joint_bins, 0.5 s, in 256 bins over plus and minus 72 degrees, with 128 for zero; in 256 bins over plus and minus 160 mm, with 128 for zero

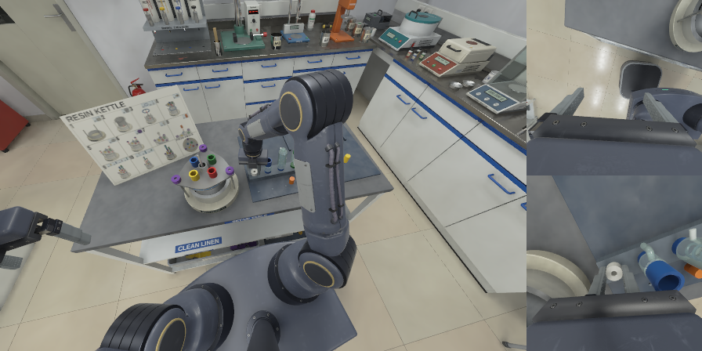R joints -28 38 -27 101 -5 46 34, 467 -158 49, 0 0 -100, -42 -91 0, 28. L joints -22 -19 -20 106 -26 93 2, 271 340 286, 0 0 -100, 0 -100 0, 110. Torso joints 486. Base. Head -22 55. Camera 39 -26 659, 53 -22 -82, -37 -93 0

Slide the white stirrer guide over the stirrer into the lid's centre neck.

124 122 126 126 127 137 129 0 128 128 128 128 128 128 128 255 128 128 128 128 128 128
